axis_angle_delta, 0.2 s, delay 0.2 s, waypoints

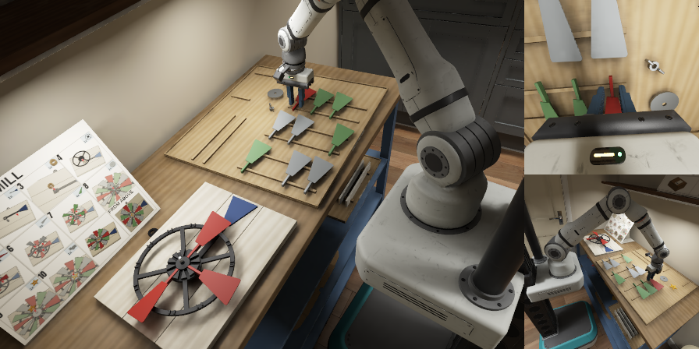R 603 -226 35, 1 1 -100, 99 14 1, 26. Base. Camera -30 615 744, 51 -50 -70, -78 -61 -13

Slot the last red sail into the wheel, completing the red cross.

position: 0.0 0.0 -0.1; rotation: -0.36 -0.93 0.01 0.1; gripper: 0.0
base: 0.0 0.0 0.0
